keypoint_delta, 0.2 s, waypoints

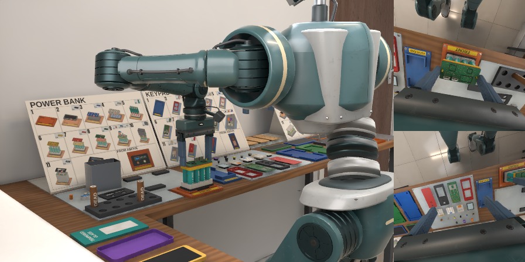R 197 186 1446, 0 100 0, -76 0 -65, 110. L -9 311 1282, 0 100 0, -76 0 -65, 86. Base. Camera 402, 0 17 98, 100 2 0

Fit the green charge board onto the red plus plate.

R500500500 L500500500494500493506501504 B500500500
